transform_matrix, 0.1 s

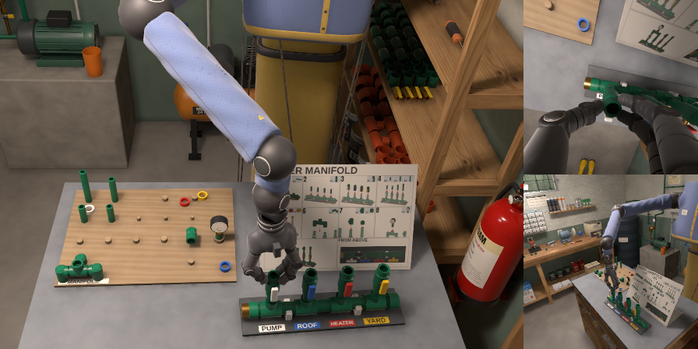R 904 -35 995, 0 7 -100, -33 94 7, 20, tips 0 -22 177, 15 21 178, -15 21 178. Base. Camera 1747 -44 2092, -73 -3 -68, -8 100 5
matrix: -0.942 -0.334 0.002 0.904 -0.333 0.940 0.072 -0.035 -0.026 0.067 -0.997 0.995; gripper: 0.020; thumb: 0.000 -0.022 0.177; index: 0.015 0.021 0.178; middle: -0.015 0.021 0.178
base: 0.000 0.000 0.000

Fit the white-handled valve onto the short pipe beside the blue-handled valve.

matrix: -0.943 -0.334 0.004 0.904 -0.333 0.940 0.072 -0.035 -0.028 0.067 -0.997 0.993; gripper: 0.005; thumb: 0.000 -0.019 0.175; index: 0.015 0.019 0.177; middle: -0.015 0.017 0.178
